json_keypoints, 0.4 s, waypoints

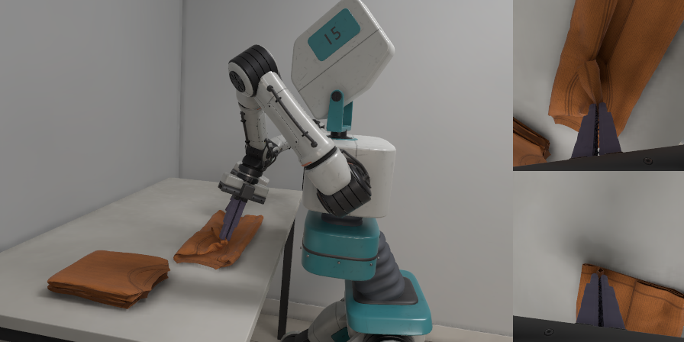R 425 -258 816, 47 1 -88, -88 -1 -47, 2. L 351 55 833, 28 16 -95, -82 -48 -32, 4. Base. Camera 76 1053 1213, 19 -96 -18, -98 -21 6
{"right": {"points": [368.5, -258.3, 921.8, 435.0, -257.5, 821.3, 415.2, -257.7, 810.7]}, "left": {"points": [318.1, 35.3, 946.4, 341.7, 49.3, 828.9, 360.9, 60.6, 836.5]}, "base": [0.0, 0.0, 0.000]}

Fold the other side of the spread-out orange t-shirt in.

{"right": {"points": [364.1, -258.7, 914.8, 434.9, -257.9, 817.1, 413.4, -258.1, 804.7]}, "left": {"points": [314.8, 31.5, 930.4, 341.0, 49.2, 814.2, 356.5, 59.9, 821.0]}, "base": [-0.2, 0.0, 0.000]}
